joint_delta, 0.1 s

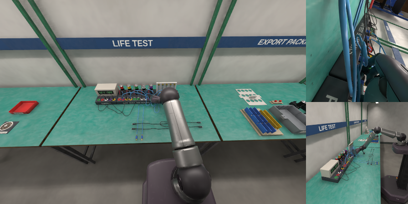R joints -10 74 -19 75 -51 -69 -38, 747 127 56, 93 18 -33, -17 98 7, 0, tips 12 39 104, 18 59 108, 6 45 63, -10 43 56, -22 41 51. Torso joints 701. Base. Camera 18 152 785, 67 -2 -74, -3 -100 0

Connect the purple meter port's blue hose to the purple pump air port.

R509513497493496498497500t509523483i506472480m500500500r500500500l500500500 T499 B500500501
